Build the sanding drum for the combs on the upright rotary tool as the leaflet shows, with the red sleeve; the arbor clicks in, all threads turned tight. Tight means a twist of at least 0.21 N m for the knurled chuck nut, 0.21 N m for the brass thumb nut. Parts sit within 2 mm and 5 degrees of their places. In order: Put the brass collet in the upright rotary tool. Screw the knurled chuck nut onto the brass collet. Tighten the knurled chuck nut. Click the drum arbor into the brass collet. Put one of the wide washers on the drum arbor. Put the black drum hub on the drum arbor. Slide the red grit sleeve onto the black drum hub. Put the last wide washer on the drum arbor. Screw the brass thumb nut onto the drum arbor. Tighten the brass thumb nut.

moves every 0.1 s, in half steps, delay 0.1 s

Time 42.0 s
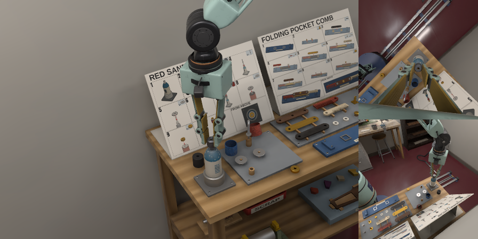C536 R501708509501600501418500557026e588544505

R499500499499584501500
R499498499499584501500
R499498499500584503500
R499498499501584501500
R499498499500584500500
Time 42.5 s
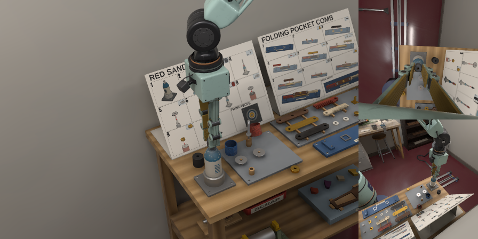C536 R501708509500600500480500598026e589544505

R499498499500584500500
R499498499500584500500
R499498499501584501500
R499498499501584501500
R499498499500584500500
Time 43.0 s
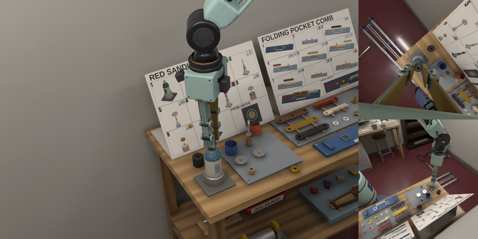C536 R501708509500600501553499585026e589544505

R499498499500584500500
R500498500500584500500
R500498500500584500500
R500498500500584500500
R499498499500584500500
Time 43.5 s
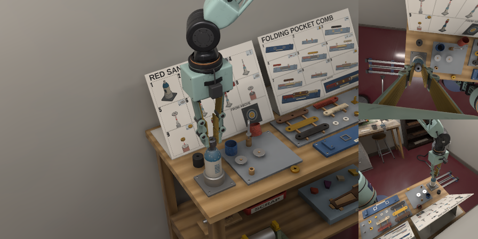C536 R501708509501600500597499525026e588544505

R500498500500584500500
R500498500501584501500
R500498500501584501500
R500498500501584501500
R500498500499584501500
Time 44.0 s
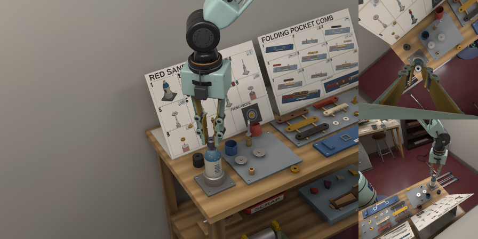C536 R501708509501600501588500452026e588544505

R500498500499584501500
R500498500500584503500
R500498500501582501500
R500498500500578500500
R500498500500550500500
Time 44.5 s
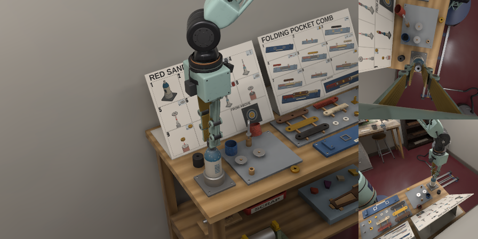C536 R501708509500600500532500405026e588544505

hold
R500498500500502500500
hold
R500498500500500500510
hold
hold
